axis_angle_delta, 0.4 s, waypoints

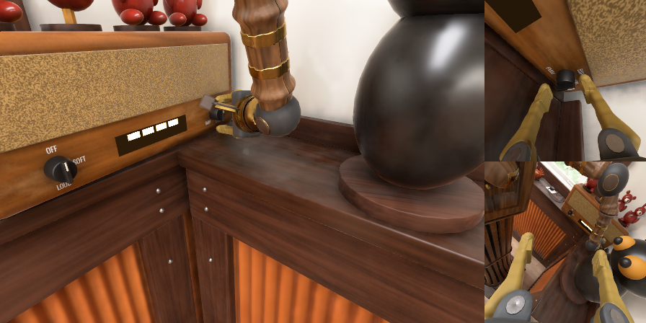R 401 -56 267, -30 87 -39, 86 43 29, 100. L 602 455 50, 38 89 -23, 19 17 97, 48. Camera 165 57 215, 71 56 -43, 62 -79 -1

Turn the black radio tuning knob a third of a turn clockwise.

right position: 0.1 0.0 0.1; rotation: 0.64 -0.51 -0.58 0.1
left position: -0.1 0.7 -0.2; rotation: 0.62 -0.49 0.61 7.4
